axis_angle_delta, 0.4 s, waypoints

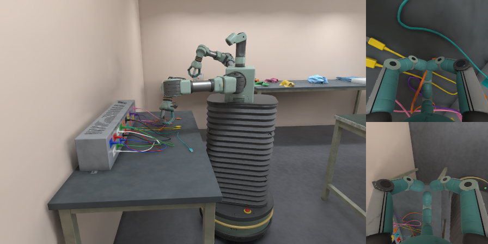R 423 -412 268, 36 -13 -93, -87 31 -38, 13, tips 0 -14 132, 12 7 132, -13 8 133. L 465 238 41, 3 36 -93, 8 93 36, 0, tips 0 6 133, 6 -3 133, -6 -3 133. Base. Camera 11 1543 487, 24 -92 -30, -97 -24 -2

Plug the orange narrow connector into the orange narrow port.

right position: 0.0 0.0 0.0; rotation: -0.83 0.54 0.12 0.1; gripper: 1.3; thumb: 0.0 0.0 0.0; index: 0.0 0.0 0.0; middle: 0.0 0.0 0.0
left position: -0.3 1.2 -1.9; rotation: 0.98 -0.10 -0.20 8.0; gripper: 2.3; thumb: 0.0 -1.9 -1.7; index: -2.5 1.5 -2.7; middle: 2.6 1.4 -2.7
base: 0.0 0.0 0.0
